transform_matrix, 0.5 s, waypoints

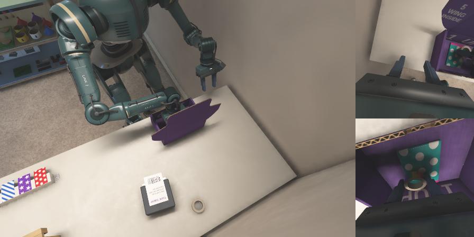R 469 -99 33, 25 -9 -96, 33 94 0, 53. L 470 142 137, 38 -14 -91, -33 -94 1, 50. Base. Camera 736 -440 915, -29 38 -88, 74 67 4
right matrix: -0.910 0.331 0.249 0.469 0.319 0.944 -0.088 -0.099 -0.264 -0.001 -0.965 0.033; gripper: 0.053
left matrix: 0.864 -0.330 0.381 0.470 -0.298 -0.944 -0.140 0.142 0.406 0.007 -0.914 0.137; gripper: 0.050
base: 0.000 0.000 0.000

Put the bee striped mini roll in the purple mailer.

right matrix: -0.912 0.331 0.240 0.469 0.319 0.944 -0.091 -0.099 -0.257 -0.006 -0.966 0.036; gripper: 0.066
